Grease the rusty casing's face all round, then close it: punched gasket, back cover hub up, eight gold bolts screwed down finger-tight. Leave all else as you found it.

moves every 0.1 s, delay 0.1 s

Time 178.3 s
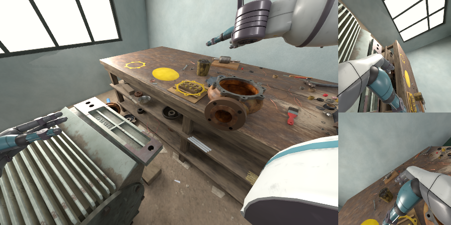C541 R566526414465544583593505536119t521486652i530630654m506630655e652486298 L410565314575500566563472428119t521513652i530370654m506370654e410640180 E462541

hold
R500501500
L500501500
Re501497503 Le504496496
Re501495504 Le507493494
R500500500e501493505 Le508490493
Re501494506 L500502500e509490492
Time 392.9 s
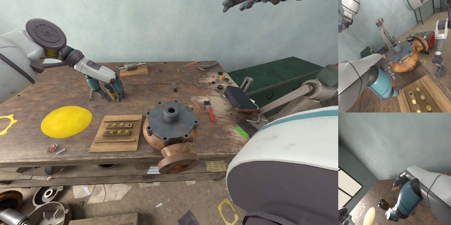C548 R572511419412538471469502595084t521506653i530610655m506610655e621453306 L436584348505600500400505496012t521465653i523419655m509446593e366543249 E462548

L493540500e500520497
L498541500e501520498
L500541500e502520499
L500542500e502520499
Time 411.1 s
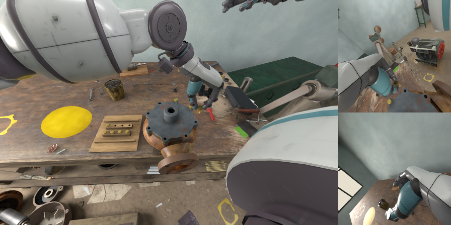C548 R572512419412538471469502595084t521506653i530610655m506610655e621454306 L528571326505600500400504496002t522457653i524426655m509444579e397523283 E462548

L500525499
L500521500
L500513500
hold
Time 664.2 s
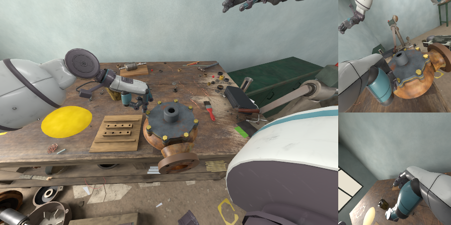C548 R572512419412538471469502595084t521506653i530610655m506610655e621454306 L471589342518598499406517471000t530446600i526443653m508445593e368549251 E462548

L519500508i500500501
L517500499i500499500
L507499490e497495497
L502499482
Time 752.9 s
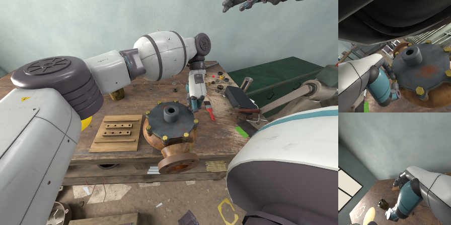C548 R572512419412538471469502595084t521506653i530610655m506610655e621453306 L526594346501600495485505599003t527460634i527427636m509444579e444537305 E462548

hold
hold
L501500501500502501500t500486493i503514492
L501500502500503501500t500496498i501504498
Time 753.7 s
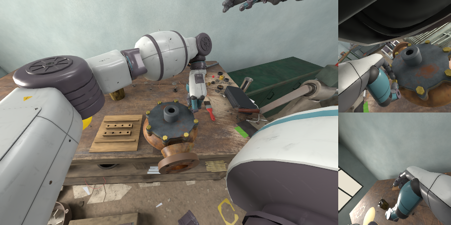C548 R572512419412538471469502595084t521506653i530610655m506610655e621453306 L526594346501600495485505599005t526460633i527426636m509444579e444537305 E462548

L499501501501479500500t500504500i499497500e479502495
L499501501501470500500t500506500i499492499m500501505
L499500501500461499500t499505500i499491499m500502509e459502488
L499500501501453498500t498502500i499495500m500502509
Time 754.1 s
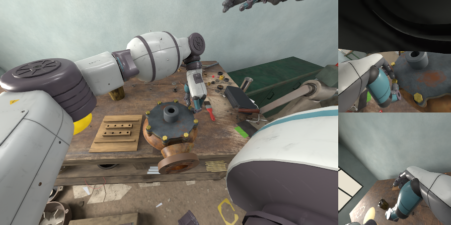C548 R572512419412538471469502595084t521506653i530610655m506610655e621454306 L526594346501600496453504588012t526465633i526420635m509445581e433539302 E462548

L498500501501449498500i500499500m500500507e442496478
L498500500501450498500m500499505
L498499500501456498500m500499504e452485476
L499499499501464498500e463491480
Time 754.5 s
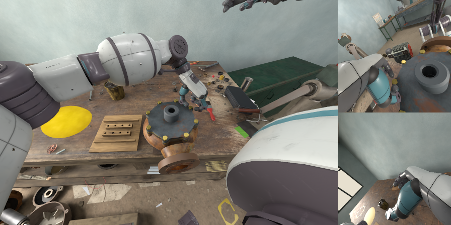C548 R572511419412538471469502595084t521506653i530610655m506610655e621453306 L526594347502600497408503539014t524466633i526417635m509446591e414534294 E462548

L500499499501478498500
hold
L500500501
L500501501500500499500
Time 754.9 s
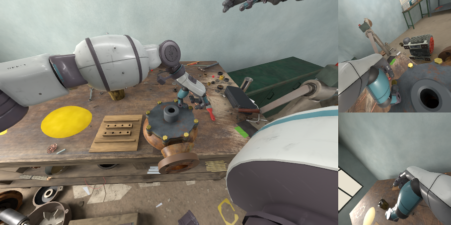C548 R572512419412538471469502595084t521506653i530610655m506610655e621453306 L525593347504600499401504514014t524466633i526417635m509445592e408533291 E462548

hold
Lt500497500i500503500
Lt500496500i500505500
Lt500496500
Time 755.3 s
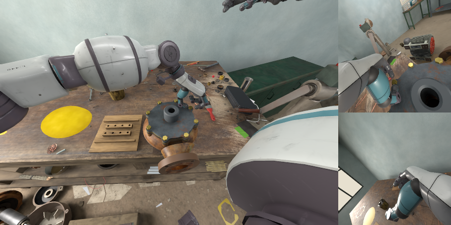C548 R572512419412538471469502595084t521506653i530610655m506610655e621453306 L525594347505600499401505514012t524465633i526419635m509445592e408534291 E462548

Li501505500
Lt500498500i501505500
Lt500503500i501505500
Lt500504500i500505500
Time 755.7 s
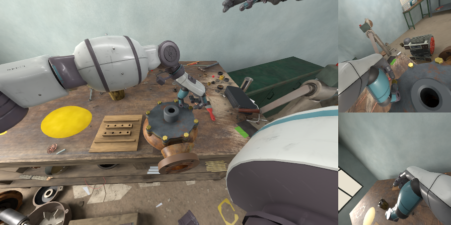C548 R572512419412538471469502595084t521506653i530610655m506610655e621453306 L525594347505600499401505514006t524461633i527425635m509445592e408534291 E462548

Li500505500
Lt500499500i499500500
Lt501491497i501506497m500500498
Lt502483494i503512493m500501496
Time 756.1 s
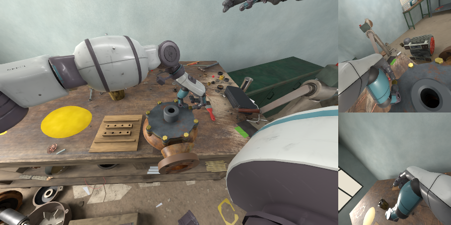C548 R572512419412538471469502595084t521506653i530610655m506610655e621453306 L525594347505600499401505514006t524464633i527429635m509445593e408533291 E462548

Lt502480491i504518490
L500500500500506500500i504518489m500500496
L500500499500516500500t501481491i503519488m500500496
L501500500499528500500t502481491i504520488m500500496
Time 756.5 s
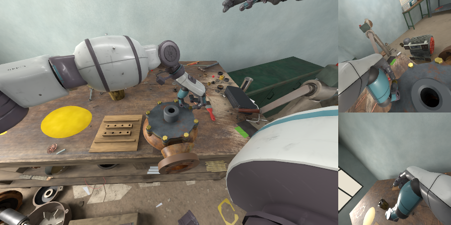C548 R572512419412538471469502595084t521506653i530610655m506610655e621453306 L525593347505600499402505519003t525460633i527428636m509446588e410536292 E462548

L501501500499537501500m500500496e536514518
L501501499499539501500m500500496
L501501499499535501500e538502516
L500501499499525501500m500500496
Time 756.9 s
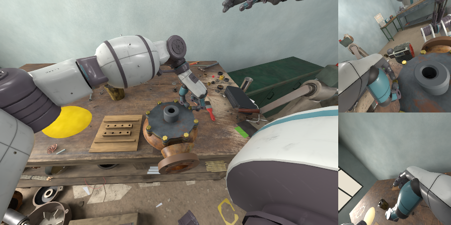C548 R572512419412538471469502595084t521506653i530610655m506610655e621453306 L526593347504600496422505562003t528460634i527428636m509446582e424541299 E462548

L499501499500513501500
hold
Lt498481490i504521486m500498499
hold
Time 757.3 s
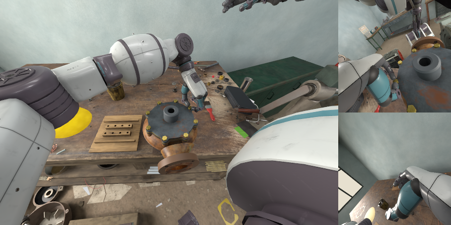C548 R571512419412538471469502595084t521506653i530610655m506610655e621454306 L526593347503600496433505574003t527460633i527428637m509445579e428540300 E462548

L500500500500500500500
hold
hold
hold
L500500500
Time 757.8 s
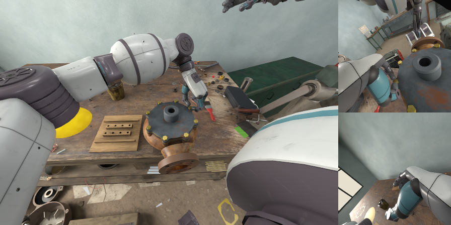C548 R572512419412538471469502595084t521506653i530610655m506610655e621454306 L526593347503600496433505574004t526460633i527428637m509444579e428540300 E462548

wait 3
Lt500483492
L499501500t500491496i502511494
L498501499500501500500t500501500i500501500
L498502499i500499500
Lt500501500
Lt500501500i500499500
Lt501502500i500498500
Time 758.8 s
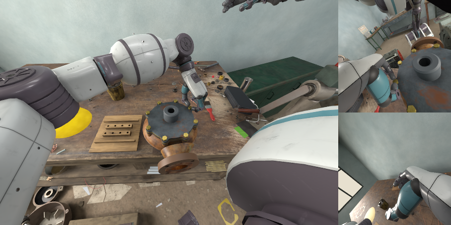C548 R572512419412538471469502595084t521506653i530610655m506610655e621454306 L526593347503600496433505574005t525461633i526426637m509444579e428541300 E462548

Lt500506500i499494499m500500501
Lt500510500i499489498m500501506
Lt499510500i498486498m500502509
Lt499510500i499489499m500502509
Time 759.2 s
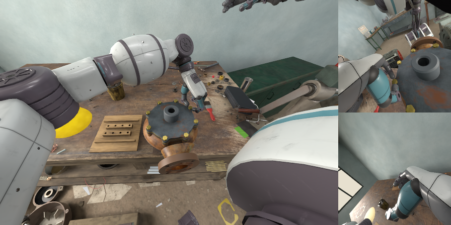C548 R572512419412538471469502595084t521506653i530610655m506610655e621454306 L526594347503600496433505574017t525468633i526418636m509445582e428541300 E462548

Lt498510506i499491501m500500507
Lt496510512i498492506m500500505
Lt496510516i497491512
Lt498508513i497490515
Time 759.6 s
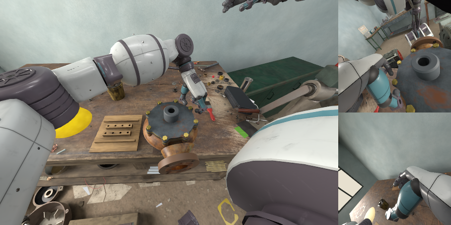C548 R572512419412538471469502595084t521506653i530610655m506610655e621454306 L526594347503600496433505574035t522481642i524405639m509446591e428541300 E462548

Lt502506508i499494511
Lt502502504m500500501
Lt500500501
Lt499499499
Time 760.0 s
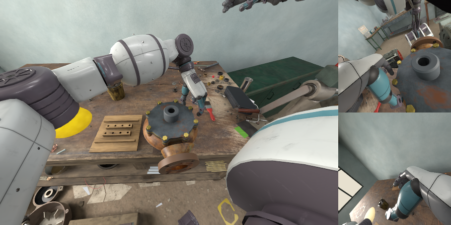C548 R572512419412538471469502595084t521506653i530610655m506610655e621454306 L526594347503600496433505574046t523488653i522397653m509446593e428541300 E462548

Lt499500499
hold
hold
L500499500t499500500
hold
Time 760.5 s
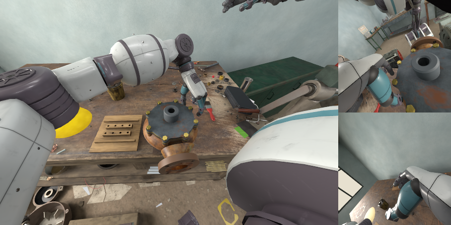C548 R572512419412538471469502595084t521506653i530610655m506610655e621454306 L526594347503600496433505574046t521487652i522397653m509446593e428541300 E462548

L500498500
L500496500
L500493500
L500491500
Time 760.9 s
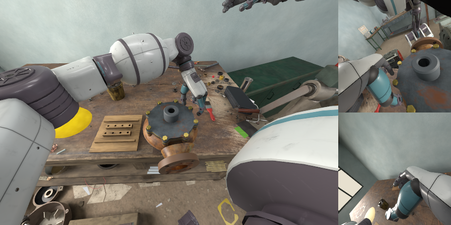C548 R572512419412538471469502595084t521506653i530610655m506610655e621454306 L526592347503600496433505574046t521487652i522397653m509446593e428540300 E462548

L500488500
L498484500
L496479499e497486499
L492470498e494481498
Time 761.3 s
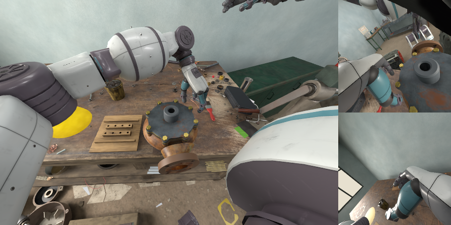C548 R572512419412538471469502595084t521506653i530610655m506610655e621454306 L525586347503600496433505574046t521487652i522397653m509446593e427537300 E462548

L489460497e493472497
L481455498502500501500e487457492
L474456498505501501500e481455488
L465464498508502502500e473464483
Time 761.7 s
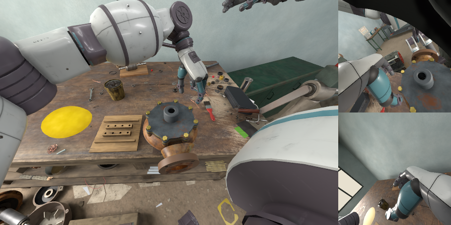C548 R571512419412538471469502595084t521506653i530610655m506610655e621454306 L518569346502600500434502575046t521487652i522397653m509446593e421522297 E462548

L457474498511502503500e465477479
L450482500514502504500
L447491501516503504500
L447492502516503504500
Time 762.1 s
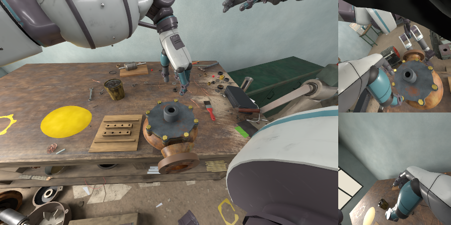C548 R572511419412538471469502595084t521506653i530610655m506610655e621453306 L499560346498598519436484575045t521487652i522397653m509446593e406513287 E462548

L448494501516503504500
L448494501517503504500
L448495501517504504500e460494464
L448495501516503504500
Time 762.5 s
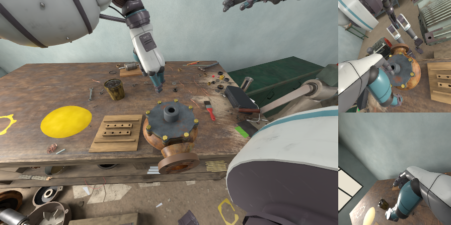C548 R572512419412538471469502595084t521506653i530610655m506610655e621453306 L478558348494591542441463572045t521487652i522397653m509446593e389512274 E462548

L448495501516503505500
L448497500516503505500e464503460
L449495501517503504500e467501459
L456495501514502503500
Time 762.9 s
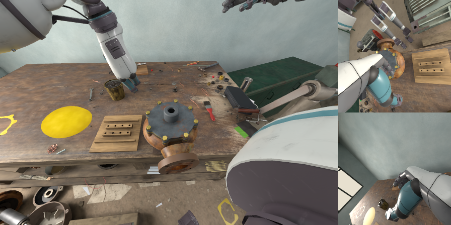C548 R572512419412538471469502595084t521506653i530610655m506610655e621453306 L456556349491578562447444563045t521487652i522397653m509446593e375513258 E462548

L467496501510502503500
L481499500506501502500
hold
hold
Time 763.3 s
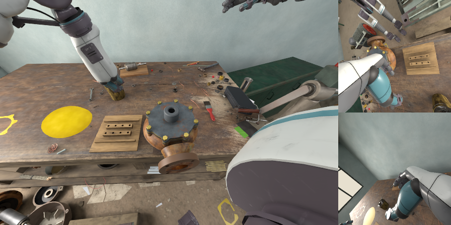C548 R572512419412538471469502595084t521506653i530610655m506610655e621454306 L447555349490571570449436558045t521487652i522397653m509446593e369514250 E462548

hold
hold
hold
hold
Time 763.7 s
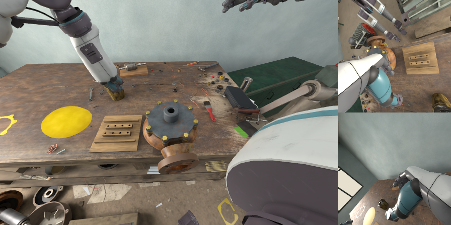C548 R572512419412538471469502595084t521506653i530610655m506610655e621454306 L447555349490571570449436558045t521487652i522397653m509446593e369514250 E462548

hold
hold
hold
hold
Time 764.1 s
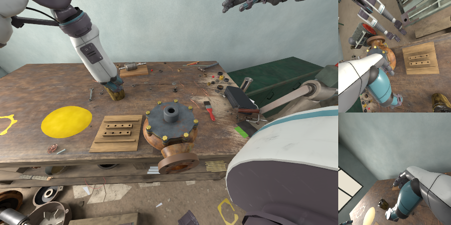C548 R572512419412538471469502595084t521506653i530610655m506610655e621454306 L447555349490571570449436558045t521487652i522397653m509446593e369514250 E462548

hold
hold
hold
hold
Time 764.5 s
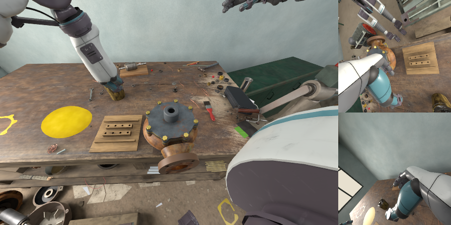C548 R572512419412538471469502595084t521506653i530610655m506610655e621454306 L447555349490571570449436558045t521487652i522397653m509446593e369514250 E462548

done
